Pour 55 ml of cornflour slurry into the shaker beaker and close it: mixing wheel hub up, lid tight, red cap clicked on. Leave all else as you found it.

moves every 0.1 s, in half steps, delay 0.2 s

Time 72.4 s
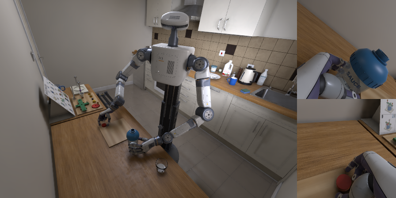C530 R420685459496588453400500508034t515513624i515580625m506544574r490540566l478539560e442622560 L486677409412524541542500591060t517487628i526412629m501412632r488396621l472398603e607638445

hold
Rt500506500i500495500
hold
Ri500495500
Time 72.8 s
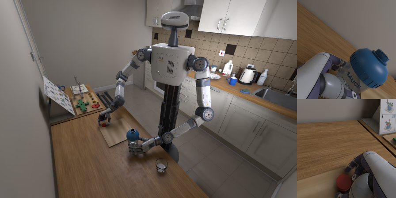C530 R420685459496588453400500508034t515513624i515580625m506544574r490540566l478539560e442622560 L486677409412524541542500591060t518487628i526412629m501412632r488396621l472398603e607638445

Rt499504500i500495500
Rt499504500i500495500
Ri500495500
Rt499504500i500495500
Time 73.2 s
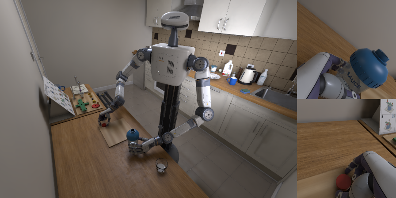C530 R420685459496588453400500508027t516517624i515575625m506544574r490540566l478539560e442622560 L486677409412524541542500591060t518487628i526412629m501412632r488396621l472398603e607638445

Rt499504500i500495500
Rt499505500i500495500
Rt499501500i500499500
Rt500512497i501489497m500500499r500500499l501500499
